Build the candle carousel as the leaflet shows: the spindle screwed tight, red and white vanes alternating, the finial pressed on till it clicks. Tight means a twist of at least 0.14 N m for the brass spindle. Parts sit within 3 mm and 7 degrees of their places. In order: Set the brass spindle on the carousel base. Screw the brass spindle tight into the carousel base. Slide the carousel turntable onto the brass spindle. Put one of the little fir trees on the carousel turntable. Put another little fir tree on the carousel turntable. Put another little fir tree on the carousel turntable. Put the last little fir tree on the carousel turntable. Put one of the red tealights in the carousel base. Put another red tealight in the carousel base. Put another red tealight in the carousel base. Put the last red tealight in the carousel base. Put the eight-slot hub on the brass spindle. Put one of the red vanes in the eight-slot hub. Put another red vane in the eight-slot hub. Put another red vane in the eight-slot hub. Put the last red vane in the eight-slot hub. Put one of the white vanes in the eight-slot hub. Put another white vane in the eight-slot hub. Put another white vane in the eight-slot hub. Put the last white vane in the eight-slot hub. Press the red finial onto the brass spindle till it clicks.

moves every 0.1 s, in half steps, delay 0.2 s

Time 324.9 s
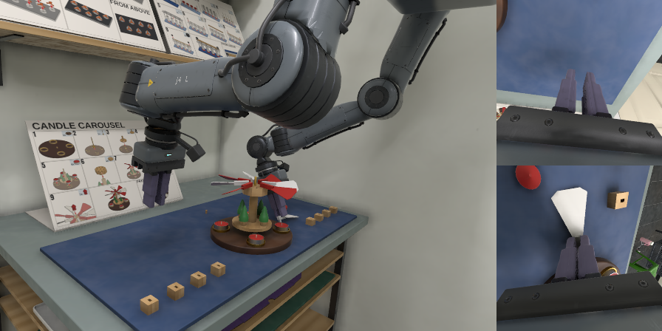C511 R533582482536589471577455455007e585492461 L455556416486598511437500422015e512493344

R516474520506502499500
R533470549515504499500
R547470569525510500500
R536450546528522511500
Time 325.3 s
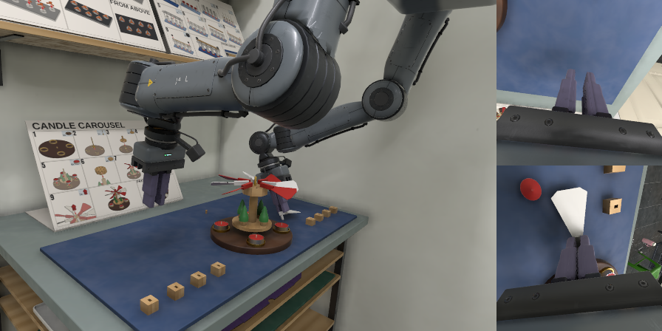C511 R535578485535590474576456452007e587493460 L455556416486598511437500422015e512493344

R516426504529534524500
R494416464527542533500
R475410441522546538500
R464412426517546539500
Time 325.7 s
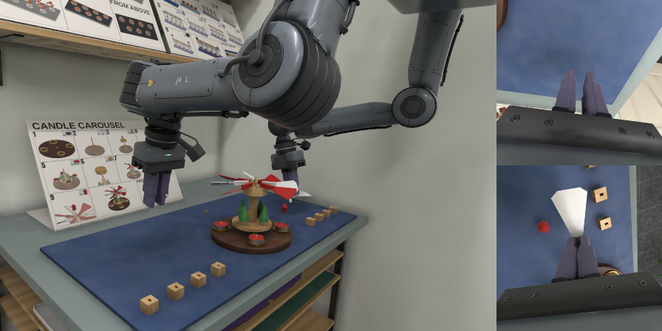C511 R541565492520597489568478430007e605496455 L455556416486598511437500422015e512493344

R458416420517546539500
R456424419514550536500
R455434423507556530500
R457450430501562521500
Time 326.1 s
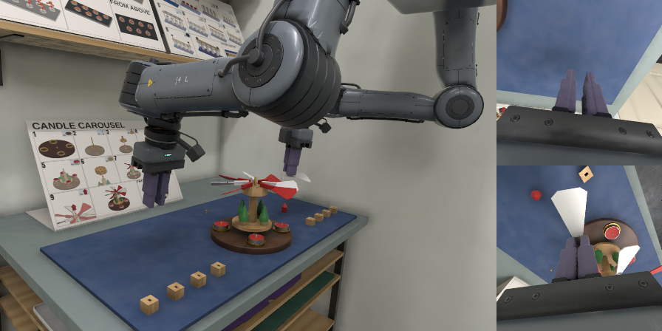C511 R533546476490599503540507409007e623494447 L455556416486598511437500422015e512493344

R464466438497566514500
R469480447494568507500e430494592
R474492455490568500500e419498553
R473500459486566497500e425504511
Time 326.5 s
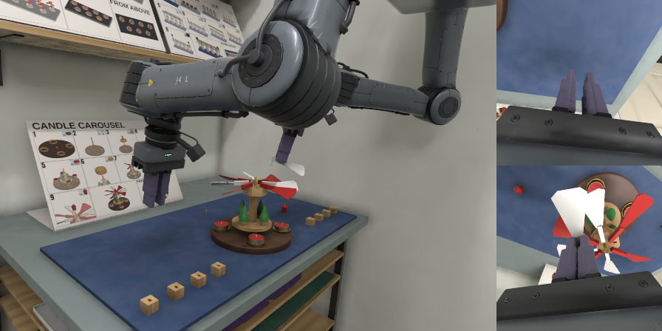C511 R525536461479597513492511401007e625492471 L455556416486598511437500422015e512493344

R474506461485564494500e438508483
R477510468483564492500e448510467
R478514470483564492500e455510456
R478518472482562489500e461508447
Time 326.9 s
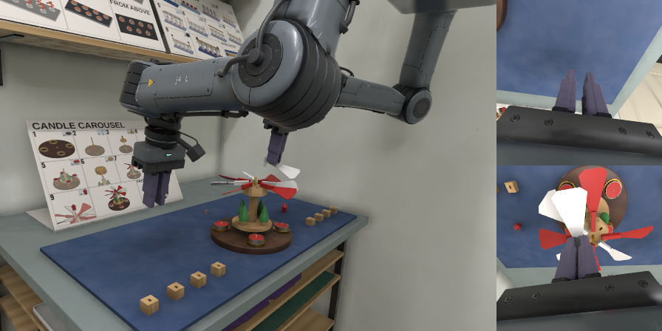C511 R519536452488599511445503417007e609493476 L455556416486598511437500422015e512493344

R479520474478562489500e467508441
R481520475478560489500e472506438
R482522479478556489500e474502438
R483520484481546491500
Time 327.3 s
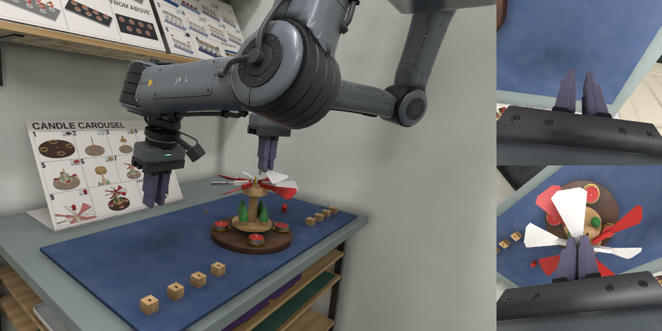C511 R515540446499600498412498453007e600495464 L455556416486598511437500422015e512493344

R489514487487534495500
R496508493493520496500
hold
hold
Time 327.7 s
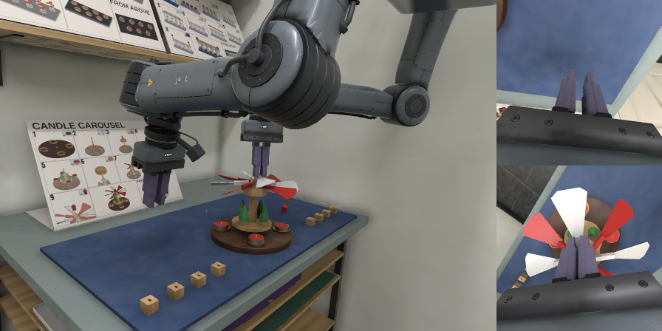C511 R512544443503599485401500483007e596495453 L455556416486598511437500422015e512493344

hold
R502502500502492500500
R502502500504486499500
R504502501504484499500
